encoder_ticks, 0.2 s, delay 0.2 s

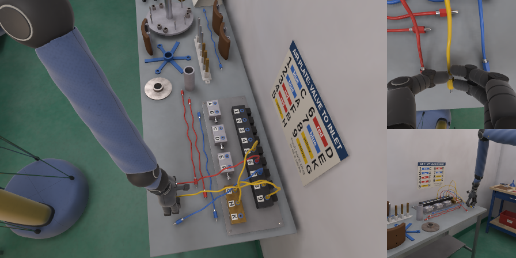R joints -15 103 -96 86 23 7 -95, -50 -1011 38, 2 -13 -99, -99 -16 0, 3, tips 0 -16 158, 15 6 160, -15 14 160. Torso joints 900. Base. Camera -252 -1130 1041, 46 7 -88, 13 -99 -1
1872,3215,956,3031,2305,2133,972,3,0,-16,158,15,6,160,-15,14,160,900,0,0,2048

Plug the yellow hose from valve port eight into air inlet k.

1872,3218,955,3032,2307,2136,973,0,0,-8,155,15,1,158,-15,7,157,900,0,0,2048
